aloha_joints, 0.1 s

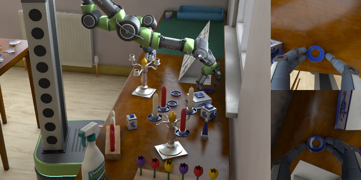R joints 8 36 46 24 -49 140, 721 -282 742, -2 -1 -100, -93 -36 2, 50, tips 0 -34 145, 12 33 146, -12 33 146. L joints -17 2 95 39 -92 98, 443 38 743, 0 2 -100, -21 -98 -2, 51, tips 0 35 146, 12 -33 147, -12 -33 147. Torso joints 597. Base. Camera 291 -1853 1578, 4 88 -47, 100 -5 0
[-0.302, 0.027, 1.662, 0.678, -1.607, 1.714, 0.40, 0.000, 0.035, 0.146, 0.012, -0.033, 0.147, -0.012, -0.033, 0.147, 0.144, 0.625, 0.796, 0.416, -0.855, 2.443, 0.40, 0.000, -0.034, 0.145, 0.012, 0.033, 0.146, -0.012, 0.033, 0.146, 0.597, 0.000, 0.000, 0.000]

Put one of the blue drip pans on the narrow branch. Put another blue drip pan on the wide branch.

[-0.304, 0.028, 1.654, 0.675, -1.600, 1.711, 0.38, 0.000, 0.033, 0.146, 0.012, -0.031, 0.147, -0.012, -0.031, 0.147, 0.145, 0.628, 0.781, 0.421, -0.842, 2.435, 0.35, 0.000, -0.031, 0.145, 0.012, 0.031, 0.146, -0.012, 0.029, 0.146, 0.597, 0.000, 0.000, 0.000]
